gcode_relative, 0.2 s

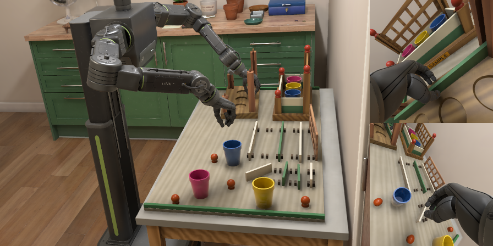R 481 -281 225, 0 0 -100, 76 64 0, 6, tips 12 30 104, 20 49 105, 5 49 106, -8 34 55, -18 33 50. L 481 371 76, 2 0 -100, -99 -17 -2, 22, tips 13 -22 104, 20 -57 105, 5 -57 105, -8 -34 55, -18 -33 50. Base. Camera 780 -1673 910, -27 86 -43, 96 26 -10

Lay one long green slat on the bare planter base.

T1 G91 G1 X0.0 Y0.0 Z0.0 A0.0 B0.0 C0.0 S6.2
T2 G91 G1 X0.9 Y0.2 Z-5.3 A0.0 B0.0 C0.0 S21.3
